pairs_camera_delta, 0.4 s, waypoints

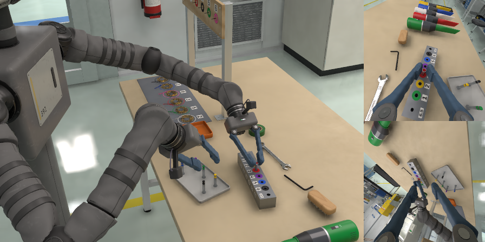R 64 107 1177, 52 41 75, -84 41 35, 41. L 235 128 1378, 29 87 -39, -94 20 -26, 11. Camera 910, -4 -85 -52

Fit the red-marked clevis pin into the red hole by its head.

R: position x=+0 y=+0 z=+0 | L: position x=+1 y=+11 z=+7 rotation rx=+0.0 ry=+0.0 rz=+0.0 grip=-11
